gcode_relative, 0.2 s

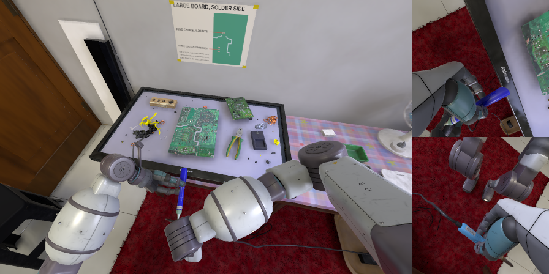R 341 29 563, 64 -10 -76, -75 11 -65, 13, tips 19 42 153, 29 75 154, 6 76 155. L 490 107 668, -5 -94 -33, -2 -33 94, 18, tips 21 -38 153, 30 -77 155, 6 -77 155. Base. Head 0 52. Camera 230 0 1315, 62 0 -78, 0 -100 0

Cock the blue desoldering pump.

T1 G91 G1 X6.2 Y10.3 Z-28.5 A0.2 B-0.1 C-0.1 S0.0
T2 G91 G1 X-9.4 Y-14.7 Z-16.3 A-0.6 B0.4 C0.5 S3.9
